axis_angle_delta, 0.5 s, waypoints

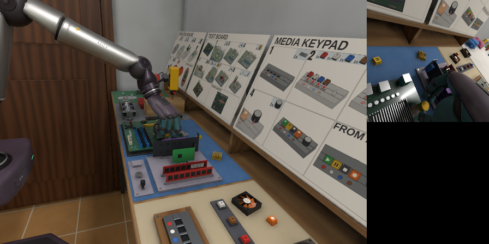R 597 -42 51, -1 1 -100, 59 -81 -1, 22, tips 14 28 124, 24 65 125, 6 65 125, -10 40 66, -22 39 60. Base. Camera 404 -673 372, 34 86 -38, 94 -34 6

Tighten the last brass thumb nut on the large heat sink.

position: -0.1 0.0 0.0; rotation: 0.00 -0.01 1.00 53.2; thumb: 0.0 0.0 0.0; index: 0.0 0.0 0.0; middle: 0.0 -0.1 0.0; ring: 0.0 0.0 0.0; little: 0.0 0.0 0.0
base: 0.0 0.0 0.0
